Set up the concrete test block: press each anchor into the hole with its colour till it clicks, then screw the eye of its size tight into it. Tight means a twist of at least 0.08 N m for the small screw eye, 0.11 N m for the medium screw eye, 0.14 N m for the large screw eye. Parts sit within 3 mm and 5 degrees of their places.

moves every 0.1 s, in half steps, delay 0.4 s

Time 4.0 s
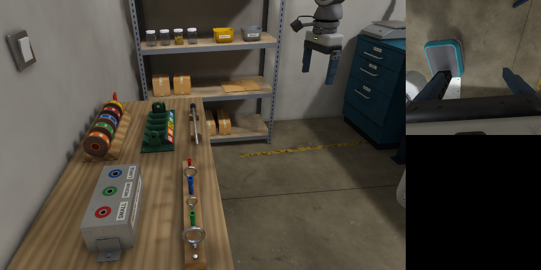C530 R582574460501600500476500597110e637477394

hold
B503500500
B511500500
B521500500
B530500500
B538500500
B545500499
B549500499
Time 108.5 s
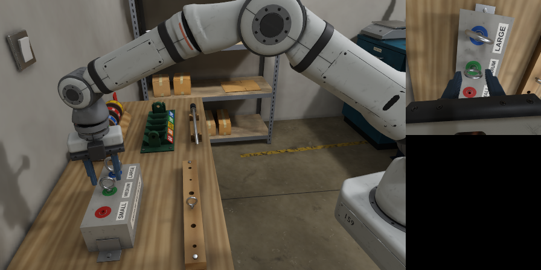C530 R436608386500600500592500540044e524519374

R500498500500386500500
R501500501501384501500
R501500501501384501500
R500498500500386500500
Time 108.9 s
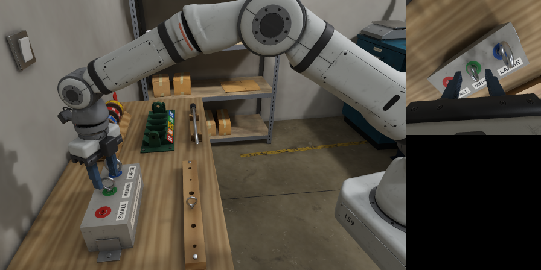C530 R436608385500600500532500595044e524519374

R500498500500386500500
R500500500501386501500
R500500500501384501500
R500500500501384501500
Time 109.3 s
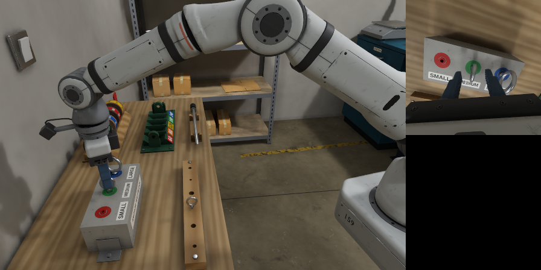C530 R436607386500600500451500587044e524518374

R500500500500386500500
R501498499500386500500
R500498500501386501500
R500500500501386501486
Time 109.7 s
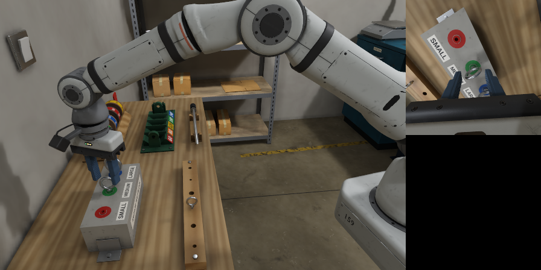C530 R436607386500600500402500522044e524519374

R500500500500386500500
R500500500500392500500
R501500501500430500500
hold
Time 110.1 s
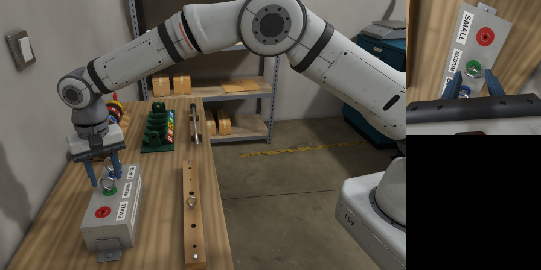C530 R436607386500600500418500443044e524519374

hold
R500500500500500500470
hold
hold
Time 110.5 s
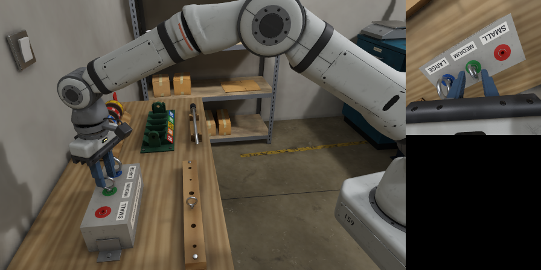C530 R436608386500600500467500406030e524519374

hold
hold
hold
R501500501500508500500
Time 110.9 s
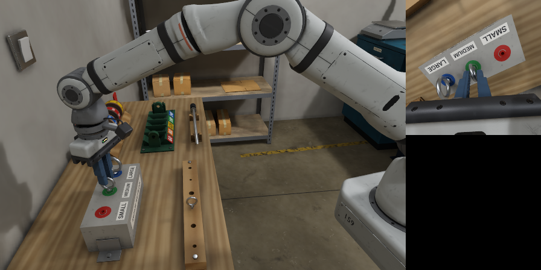C530 R436608385500600500467500406008e524519374

R501500501500542500500
R501500501500580500500
R500500500500600500500
R500500500500604500500
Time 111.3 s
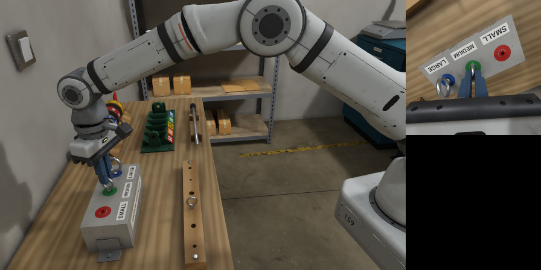C530 R436608385500600500467500406006e524519374

R500500500500604500500
R500500500500604500500
R500500500500604500500
R500500500499604499500
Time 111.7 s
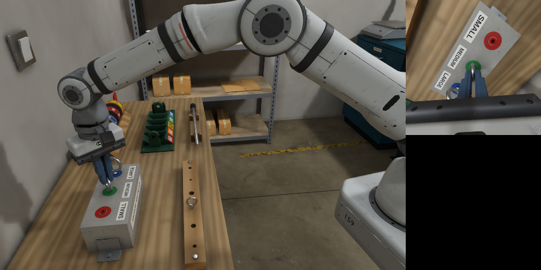C530 R436608386500600500421500439006e524519374

R500500500499604499500
R500500500500604500500
R500500500500604500500
R500500500500604500500
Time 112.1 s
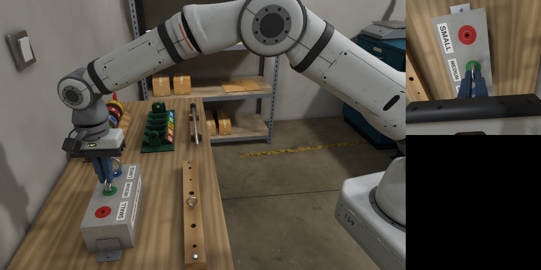C530 R436608386500600500400500501006e524519374

R500500500499604501500
R500500500499604501500
R499500501500604500500
R499500501499598499500
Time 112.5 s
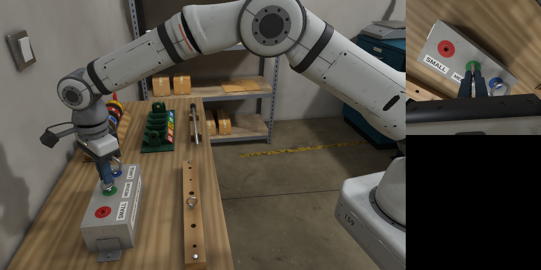C530 R436608386500600500435500576006e524519374

R499500501499564501500
hold
hold
R499500501500504500500
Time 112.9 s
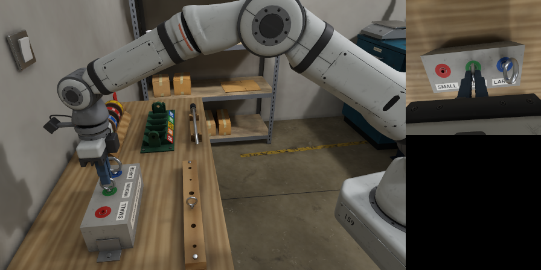C530 R436608385501600500504500600006e524519374

hold
hold
hold
R499500501500500500515
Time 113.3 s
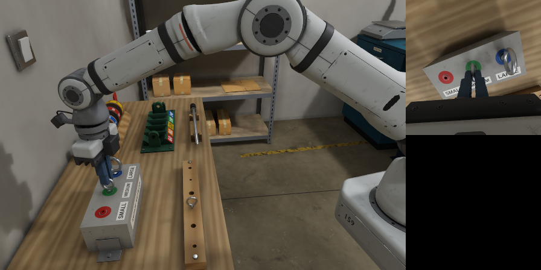C530 R437608385500600500522500598006e524519374

hold
hold
hold
hold
